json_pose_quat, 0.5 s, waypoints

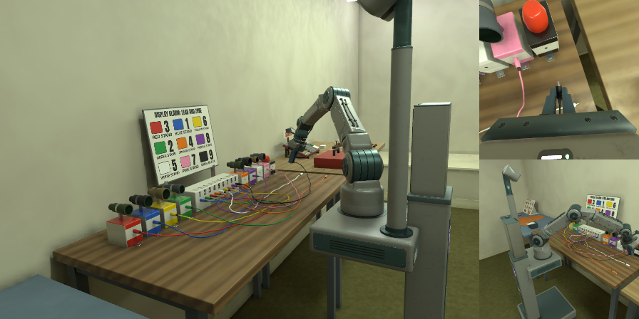R 559 -491 85, 39 -6 -92, -17 -99 -1, 10. Base. Camera -230 1176 440, 55 -81 -18, -83 -55 -5
{"arm": {"position": [0.559, -0.491, 0.085], "rotation": [0.011, 0.976, -0.083, 0.200], "gripper": 0.010}, "base": [0.000, 0.000, 0.000]}

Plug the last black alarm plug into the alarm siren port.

{"arm": {"position": [0.632, -0.486, 0.056], "rotation": [-0.006, 0.979, 0.020, 0.205], "gripper": 0.000}}
